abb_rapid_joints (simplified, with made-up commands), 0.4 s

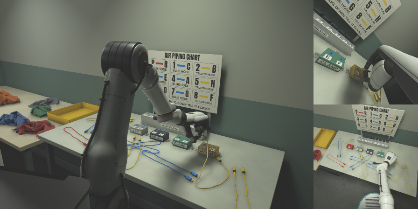R joints 8 18 114 -115 34 105, 714 -209 98, 24 -37 -90, 79 -46 40, 0, tips 24 51 154, 26 78 156, 9 64 89, -15 61 79, -31 60 72. Torso joints 471. Base. Camera -350 -231 596, 93 21 -30, 23 -97 1
MoveAbsJ [8.4,17.9,113.6,-115.0,33.8,104.5], v10, fine, tool0;
g_MoveTo 0.0;
Set_thumb [24.4,51.3,154.2];
Set_index [26.0,78.4,156.3];
Set_middle [9.2,64.5,89.2];
Set_ring [-14.8,61.3,78.9];
Set_little [-31.5,59.9,71.6];
Set_torso [471.1];
Set_base [0.0,0.0,0.0];

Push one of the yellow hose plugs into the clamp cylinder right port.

MoveAbsJ [3.0,22.0,107.8,-116.5,38.8,80.2], v150, fine, tool0;
Set_thumb [26.4,66.6,146.8];
Set_index [29.1,64.0,147.9];
Set_middle [9.2,64.2,88.7];
Set_ring [-15.1,61.8,78.7];
Set_little [-30.8,59.8,71.5];
Set_base [0.0,-0.1,0.0];
